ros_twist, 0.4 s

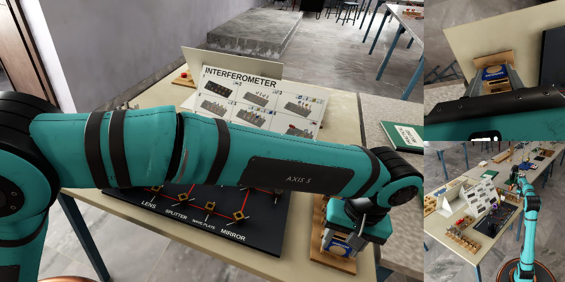R 629 -526 56, 0 0 -100, -28 96 0, 49. Base. Camera 200 -468 580, 64 47 -61, 61 -79 3

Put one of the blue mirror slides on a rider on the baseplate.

twist: {linear: {x: 0.000, y: -0.001, z: 0.038}, angular: {x: 0.00, y: 0.01, z: 0.00}}
gripper: {position: 0.039}
cmd_vel: {linear: {x: 0.000, y: 0.000}, angular: {z: 0.000}}
